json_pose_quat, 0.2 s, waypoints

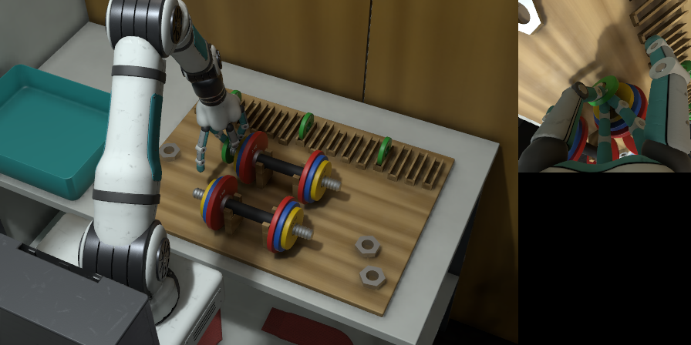R 608 132 112, 18 -10 -98, -1 -100 10, 7, tips 0 -11 145, 89 -29 145, 6 9 146, -7 9 146, -89 -29 145. Base. Camera -482 -537 1354, 60 33 -73, 45 -89 -3
{"arm": {"position": [0.608, 0.132, 0.112], "rotation": [0.050, 0.995, 0.001, 0.088], "gripper": 0.007, "thumb": [0.000, -0.011, 0.145], "index": [0.089, -0.029, 0.145], "middle": [0.006, 0.009, 0.146], "ring": [-0.007, 0.009, 0.146], "little": [-0.089, -0.029, 0.145]}, "base": [0.000, 0.000, 0.000]}

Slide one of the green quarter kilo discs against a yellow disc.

{"arm": {"position": [0.608, 0.131, 0.113], "rotation": [0.065, 0.994, 0.003, 0.090], "gripper": 0.012, "thumb": [0.000, 0.014, 0.125], "middle": [-0.006, -0.012, 0.129], "ring": [0.005, -0.014, 0.129]}}
